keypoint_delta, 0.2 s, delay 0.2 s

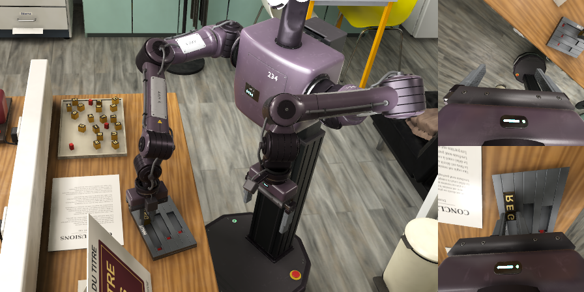R -98 1173 1042, 0 100 0, 89 0 45, 21. L 202 903 848, 0 100 0, -67 0 74, 110. Base. Camera 2029, 6 64 77, 99 -10 0

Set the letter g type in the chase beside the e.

R499505501519501510481501491 L500500500 B500500500
